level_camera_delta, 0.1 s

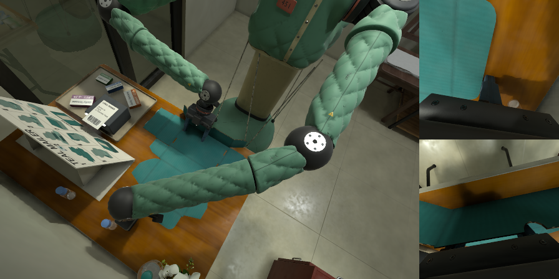R 32 797 429, -21 91 -36, 86 0 -50, 80. L -150 803 96, 0 100 -1, -52 -1 -85, 0. Base. Camera 1565, 11 89 45, 99 -12 0

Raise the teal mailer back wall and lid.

R500509501501500499501 L505502508500500500501 B500500500
